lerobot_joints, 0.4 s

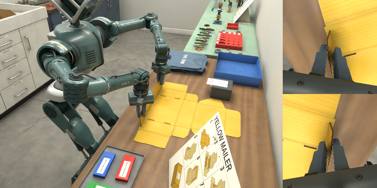R joints 96 42 -104 108 91 -79 125, 437 -162 64, 0 1 -100, -86 -50 -1, 13. L joints 101 43 -110 108 94 -75 123, 436 173 62, 1 -1 -100, 86 -50 1, 13. Torso joints 311. Base. Camera 737 -983 746, -29 79 -54, 94 34 0
{"right_j1.pos": 95.8, "right_j2.pos": 42.1, "right_j3.pos": -103.6, "right_j4.pos": 107.5, "right_j5.pos": 91.2, "right_j6.pos": -79.0, "right_j7.pos": 124.6, "right_grip.pos": 12, "left_j1.pos": 100.8, "left_j2.pos": 42.6, "left_j3.pos": -110.3, "left_j4.pos": 108.1, "left_j5.pos": 93.6, "left_j6.pos": -74.9, "left_j7.pos": 123.4, "left_grip.pos": 12, "t1.pos": 311.1, "forward.pos": 0.0, "left.pos": 0.0, "turn_left.pos": 0.0}

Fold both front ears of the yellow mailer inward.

{"right_j1.pos": 95.6, "right_j2.pos": 41.3, "right_j3.pos": -103.3, "right_j4.pos": 105.1, "right_j5.pos": 91.7, "right_j6.pos": -79.4, "right_j7.pos": 122.9, "right_grip.pos": 0, "left_j1.pos": 101.6, "left_j2.pos": 41.7, "left_j3.pos": -111.3, "left_j4.pos": 106.0, "left_j5.pos": 94.7, "left_j6.pos": -74.2, "left_j7.pos": 121.8, "left_grip.pos": 6, "t1.pos": 309.1, "forward.pos": 0.1, "left.pos": 0.1, "turn_left.pos": 0.0}
